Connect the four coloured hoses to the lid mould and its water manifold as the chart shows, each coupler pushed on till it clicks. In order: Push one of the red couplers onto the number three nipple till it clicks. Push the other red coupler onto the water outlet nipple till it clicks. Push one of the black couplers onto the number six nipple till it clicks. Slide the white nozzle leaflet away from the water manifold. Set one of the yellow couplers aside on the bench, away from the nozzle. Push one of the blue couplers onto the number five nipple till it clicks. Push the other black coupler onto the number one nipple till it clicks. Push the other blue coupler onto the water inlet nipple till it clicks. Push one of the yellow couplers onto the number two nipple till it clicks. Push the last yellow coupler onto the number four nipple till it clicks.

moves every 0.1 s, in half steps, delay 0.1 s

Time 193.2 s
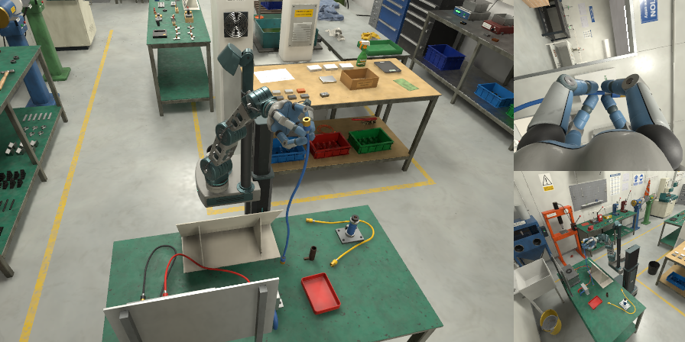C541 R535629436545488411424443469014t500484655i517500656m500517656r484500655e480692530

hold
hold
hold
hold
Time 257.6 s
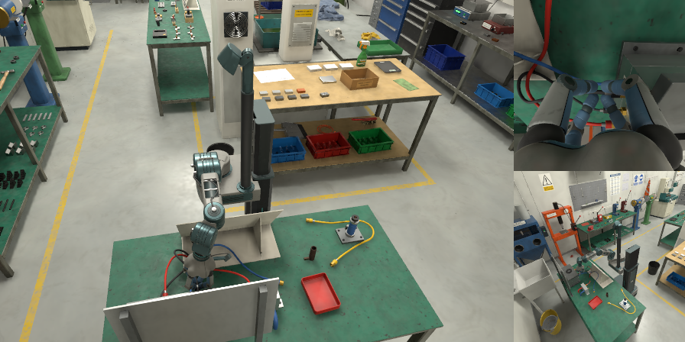C541 R452788421484598492449485415014t500483656i517500656m500516655r486500655e460717495

R501502496498500500500
R500500498
hold
Rm500480489
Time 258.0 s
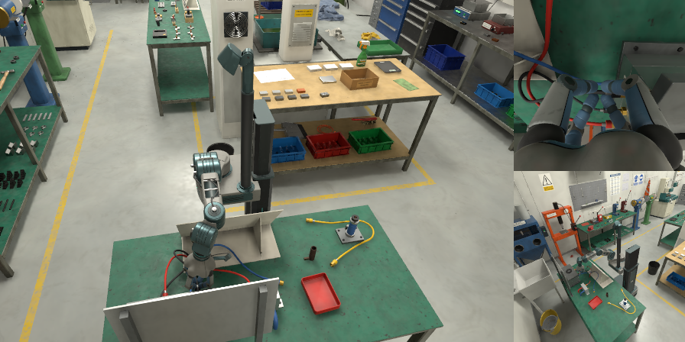C541 R452788421484598492450485415014t500483656i517500656m500516655r486500655e460716495

hold
hold
R500498498496498499500
R500498502
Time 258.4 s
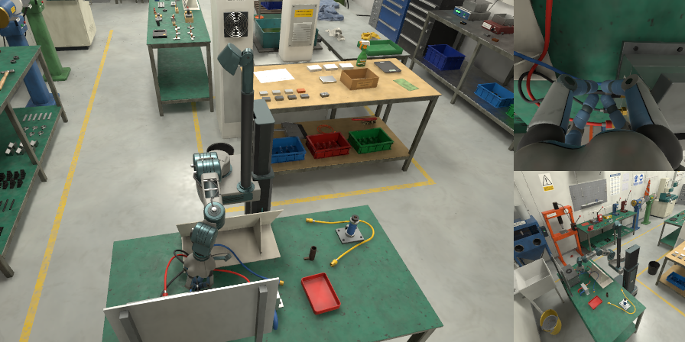C541 R452788421484598492449485415014t500483656i517500656m500516656r486500655e460716495

R499498504
R499500506i478500488
hold
hold
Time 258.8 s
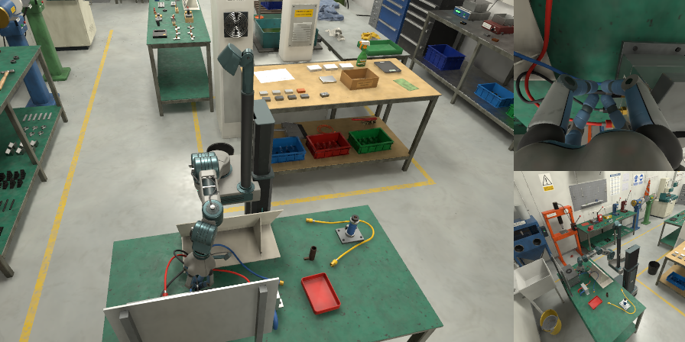C541 R452788421484598490450483415014t500484655i517500656m500517656r486500655e457714497

hold
R500498502500500500500
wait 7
Ri479500488r517500490
Rt500506496i487500492m500488493r509500494
Rt500496500i500500498m500501499r496500500
Rt500490502i509500501m500510502r487500503
R500498500t500489502i510500501m500511502r486500503
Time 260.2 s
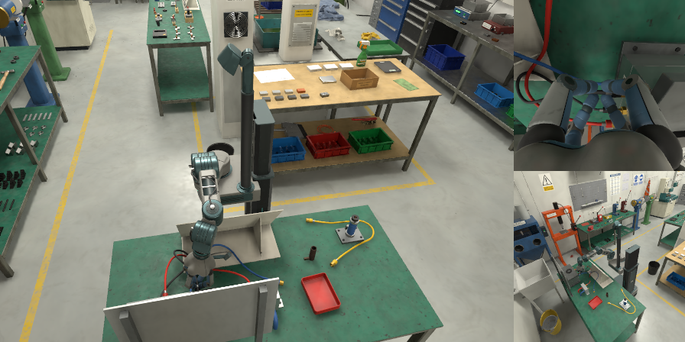C541 R452788421484598490450483415016t500483655i518500656m500517656r485500655e457714498

Rt500490502i510500502m500511502r486500503
Rt500496501i505500501m500505501r494500501
Rt500500501i501500500m500501500r499500500
R499500502t500501500
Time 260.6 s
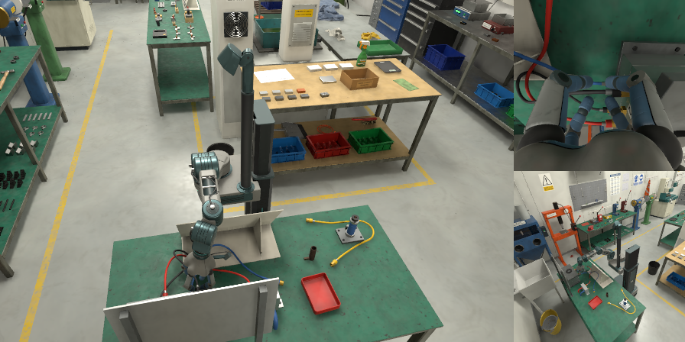C541 R452788421484598490450483415038t500471658i528500658m500529658r471500658e458714497

R498498509
R497494515502500500500r501500500
R499482521
R504470526
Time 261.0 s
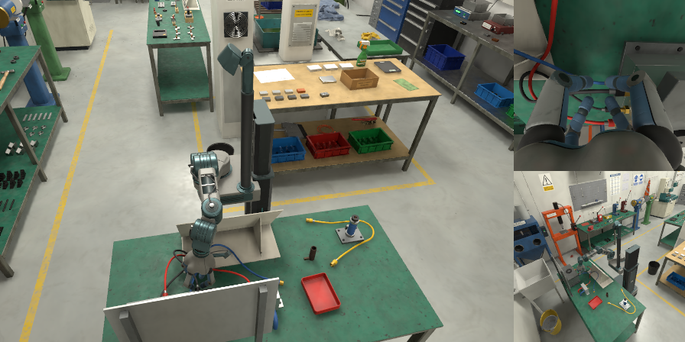C541 R452787423484598491450484415037t500472658i528500657m500528658r472500657e457713499

R516458531502496500500
R532454531502490500500
R558460527504480499500
R582468523506472499500
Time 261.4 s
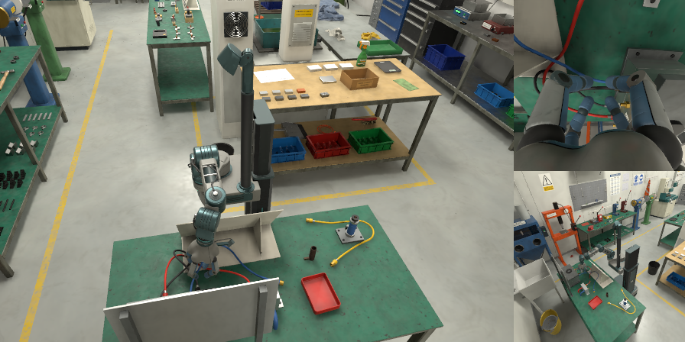C541 R457779429485598490455485412037t500472658i528500657m500528658r472500658e457707504

R605482518507464496500
R619496516507460496500
R625502515507458494500
R627504514507458494500
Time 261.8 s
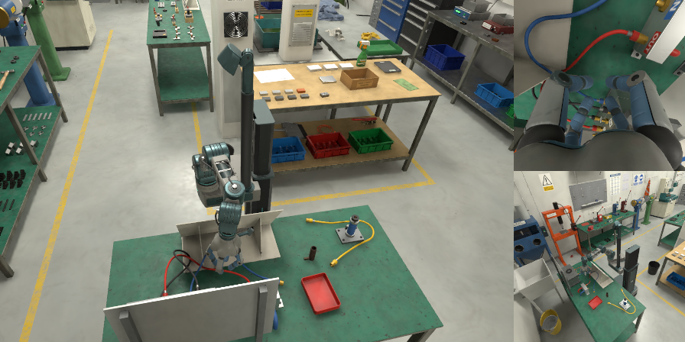C541 R480776433490599492480490403037t500472658i528500657m500528658r472500658e466705506

R623506515507456494500
R618510512504456493500
R606524511502458493500
R587540510502462493500
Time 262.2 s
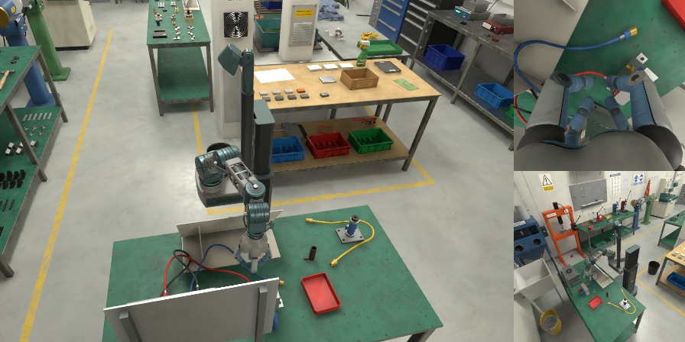C541 R506778436496600494511494401037t500472658i528500657m500528658r472500658e477709505

R570558508502464493500
R553568506502466493500
R536568504501470494500
R523560503499476494500
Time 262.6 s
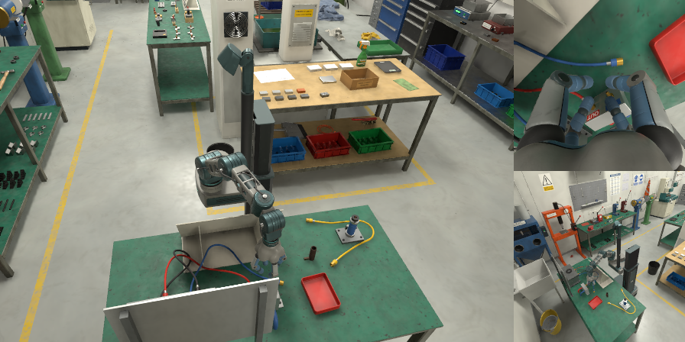C541 R520790438501600495536495407037t500472658i528500657m500528658r472500658e482715503

R513544501499484494500
R507526502501492496500
R502512500
hold
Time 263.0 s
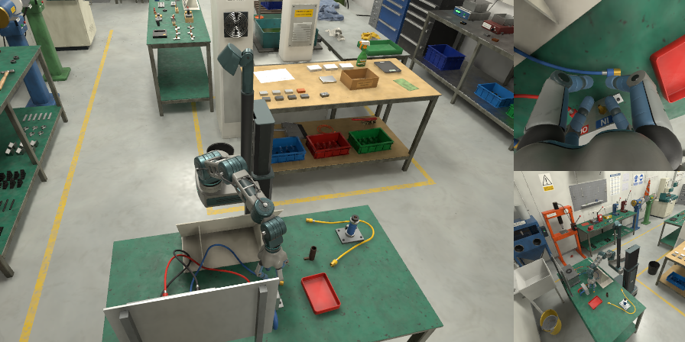C541 R523798438504600496546494411037t500472658i528500657m500528658r472500658e483718501

hold
hold
hold
R500500502
R501508504500498500500
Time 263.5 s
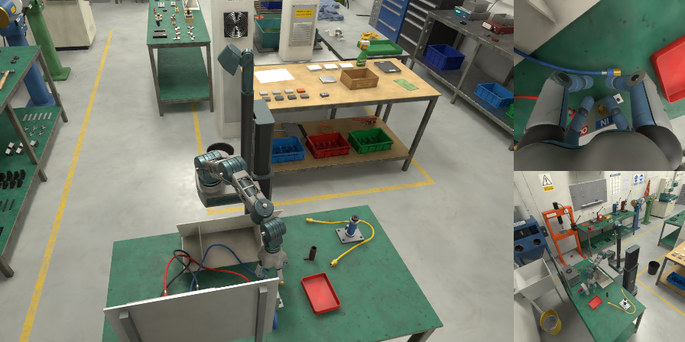C541 R523798438504600496545494411037t500472658i528500657m500528658r472500658e483718501

R503516505500498502500
R504530507503498503500
R505542511505498505500
R502546510505498503500
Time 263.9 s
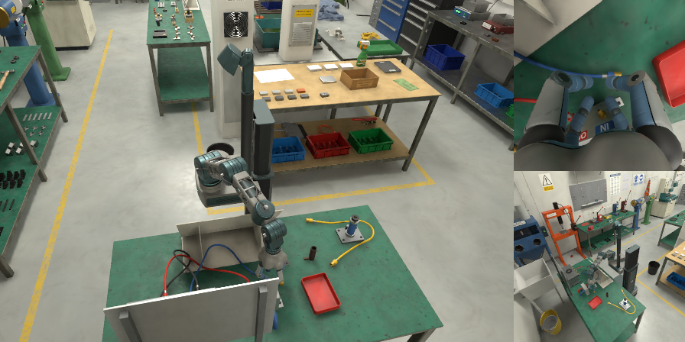C541 R524803439503600497547496412037t500472658i528500657m500528658r472500658e485721500

R501540506502498501500
R501532504
R502528501
R500520500
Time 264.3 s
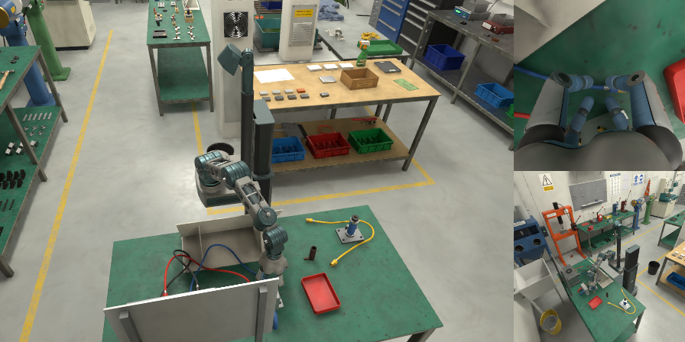C541 R524811440502600499548498412037t500472658i528500657m500528658r472500658e486723499

R500512500500500500500
hold
hold
Rt500501500i499500500m500498500r501500500
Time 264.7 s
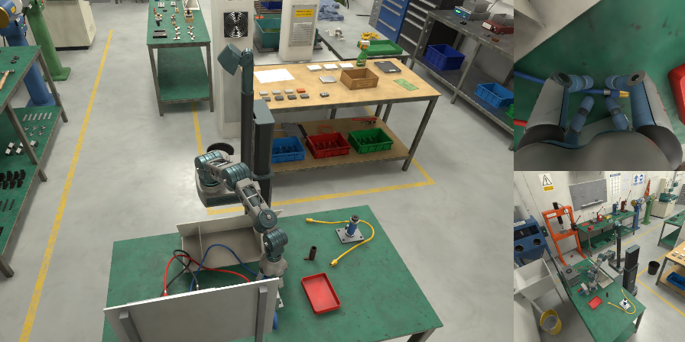C541 R524813440502600499548498412036t500473657i528500657m500528658r472500657e486725498

Rt500512500i488500500m500488500r512500500
Rm500488500
Rt500501500i499500499m500498499r501500499
Rt500506497i486500494m500485494r511500495
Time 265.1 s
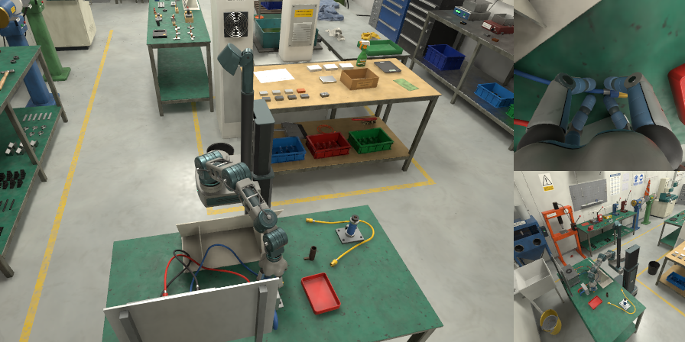C541 R524813440502600499548498412024t500480658i524500659m500524659r480500658e486725498

Rt500512494i477500489m500476489r518500491
Rt500516493i472500487m500472487r523500489
Ri479500490r518500491
Rt500511495i481500491m500481490r515500492
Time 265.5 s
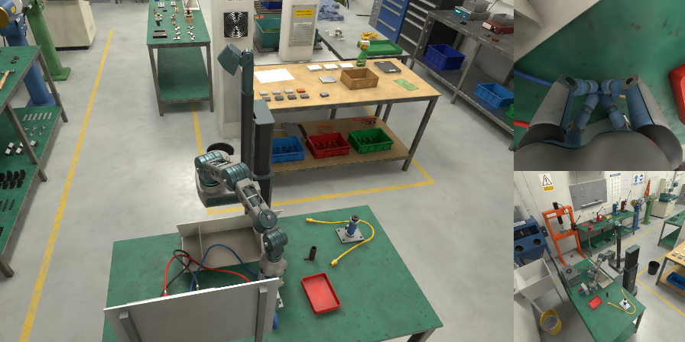C541 R524813440502600499548498412014t500484656i518500656m500517657r486500655e486725498

Rt500511494i480500489m500480489r516500491
Rt500512494i479500489m500479489r517500491
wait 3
R500496500
R500488500
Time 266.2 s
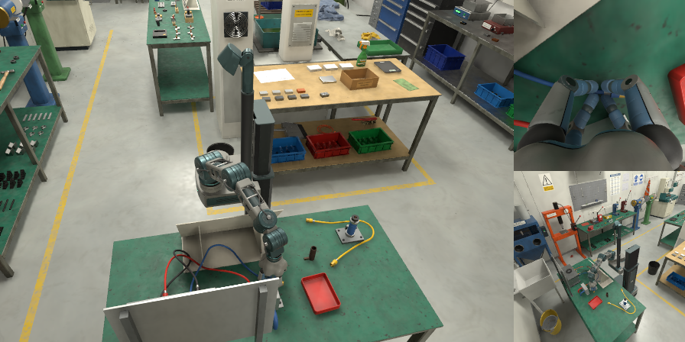C541 R524813440502600499548498412014t500484656i518500657m500517657r486500655e486725498

R498474500
R499464502500504500500m500479488
R495458503500510500500
R490458502500518500500
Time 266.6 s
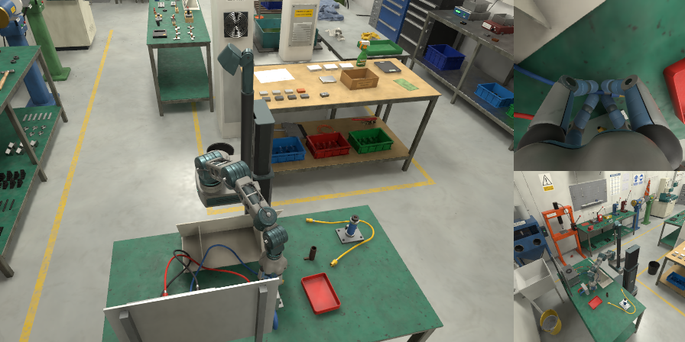C541 R524809441502600499547499412014t500484656i518500657m500517657r486500655e485723499

R484464504500528500500
R481474505500538500500
R479478505498542500500
R477480506498544500500
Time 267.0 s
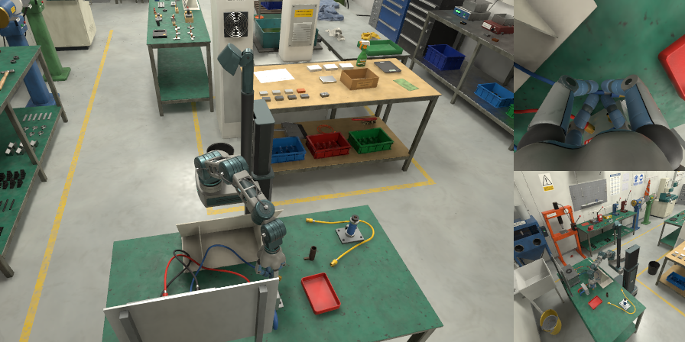C541 R521802441501600499529498404014t500484656i518500657m500517657r486500655e483718501

R477482506500546498500
R479482505500546498500
R478482501500544498500
R478484501500544500500
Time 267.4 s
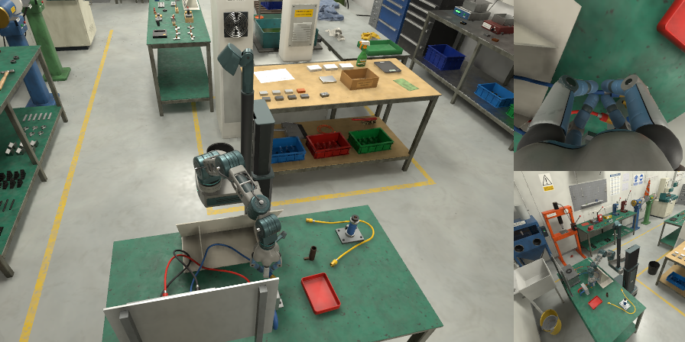C541 R516798442501600497495497400014t500484656i518500657m500517657r486500655e479713504

R477486497500544500500
R481488496498544499500
R483490496498540499500
R485492497500532498500
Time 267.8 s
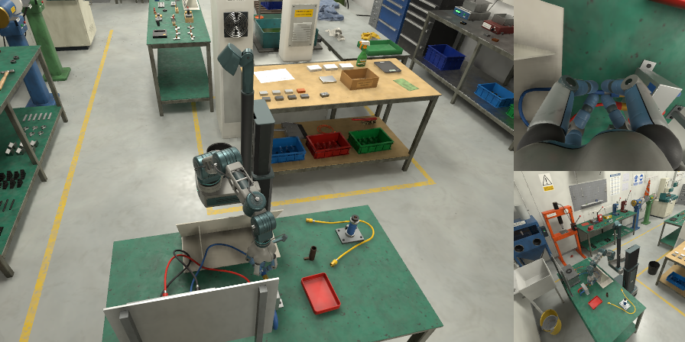C541 R512795442501600496463496407014t500484656i518500657m500517657r486500655e477710505

R491494496500522498500
R493496498500514500500
R496496499500508500500
hold
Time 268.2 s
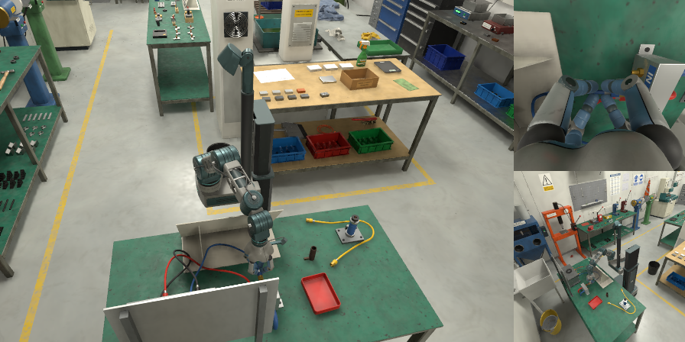C541 R509793441501600495447497415014t500484656i518500657m500517657r486500655e475709506

hold
hold
hold
R504506501
R511514502498500500500
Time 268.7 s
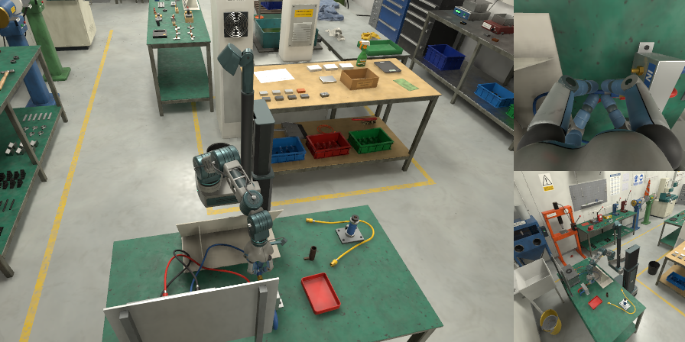C541 R509793441501600495446497416014t500484656i518500657m500517657r486500655e475709506

R521522501
R525528500498500500500
R524532496
R519530495
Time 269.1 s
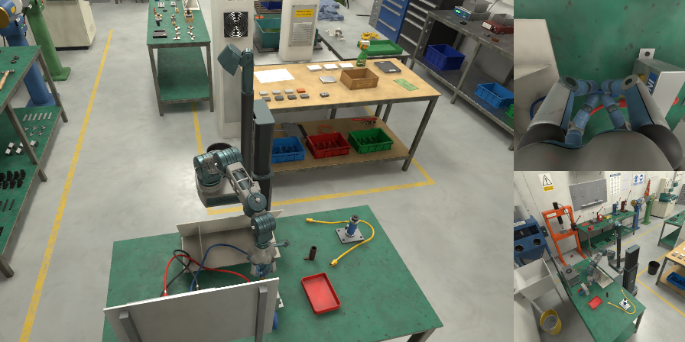C541 R513798441501600494446496416014t500484656i518500657m500517657r486500655e478711505

R515522492498500499500
R508514490
R503508487
R503504485
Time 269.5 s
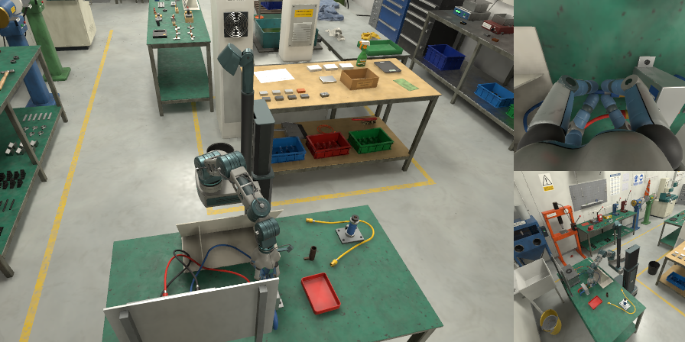C541 R516803439501600493446495416014t500484656i518500657m500517657r486500655e481714503

R503500489
R502498493
R501498498
hold
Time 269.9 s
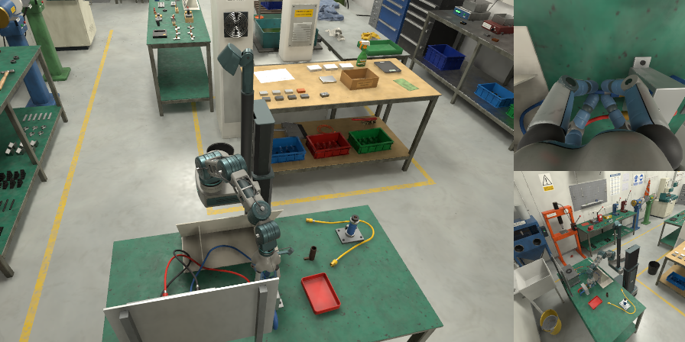C541 R517803437501600493446495416014t500484656i518500657m500517657r486500655e482716501

hold
R501500496t500513493i477500487m500477487r519500489
R502500491m500476486
R502498489t500514492r520500488
